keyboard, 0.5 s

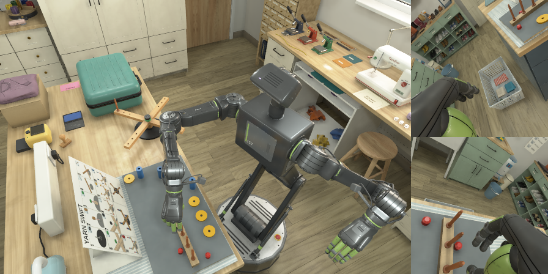R -101 998 496, 1 100 1, -6 1 -100, 28, tips 15 25 124, 24 68 125, 6 69 125, -10 40 66, -21 39 59. L 471 945 392, 1 100 0, 86 0 52, 96, tips 15 12 123, 21 -106 124, 4 -106 125, -13 -107 122, -28 -104 102. Base. Camera 1150, 0 72 69, 100 0 0

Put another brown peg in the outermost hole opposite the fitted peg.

R> r1 w3
